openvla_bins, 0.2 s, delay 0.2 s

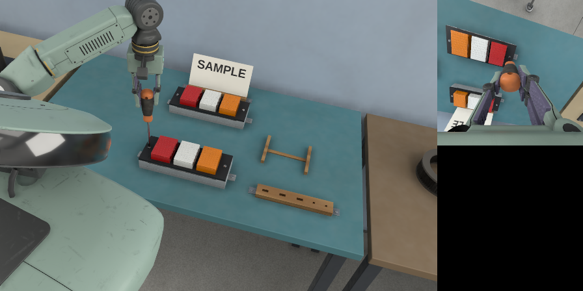R -189 -127 1057, -10 71 70, -100 -6 -8, 31. Base. Camera 894, 10 -71 -70

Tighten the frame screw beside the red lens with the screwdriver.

127 129 127 136 71 71 0 128 128 128
